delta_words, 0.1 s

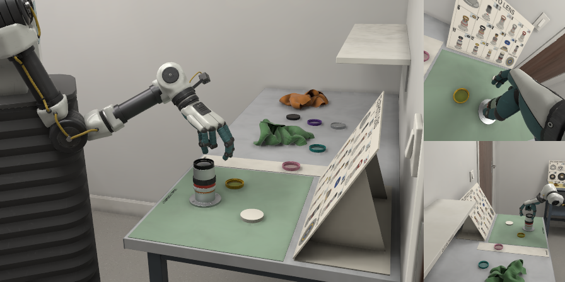R -6 482 1230, 11 99 1, 73 -8 -67, 62, tips 16 8 124, 24 86 125, 7 85 126, -10 40 66, -21 39 60. Base. Camera 604, -1 34 94, 100 3 0

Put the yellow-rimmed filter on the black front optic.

R right 14 down 10 away 16 tipnear 2 ccw 15 tipright 5 open 1t500500500i500500500m500500500r500500499l500500500 B500500500
